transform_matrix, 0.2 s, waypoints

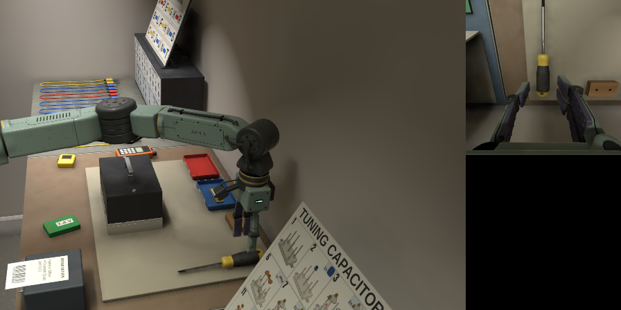R 834 -243 87, -1 0 -100, 1 100 0, 50. Base. Camera 473 -1078 750, 31 84 -45, 95 -31 7
matrix: -1.000 0.008 -0.007 0.834 0.008 1.000 -0.002 -0.243 0.007 -0.002 -1.000 0.087; gripper: 0.050
base: 0.000 0.000 0.000

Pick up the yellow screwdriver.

matrix: -1.000 0.000 -0.001 0.833 0.000 1.000 0.000 -0.243 0.001 0.000 -1.000 0.077
base: -0.001 0.000 0.000
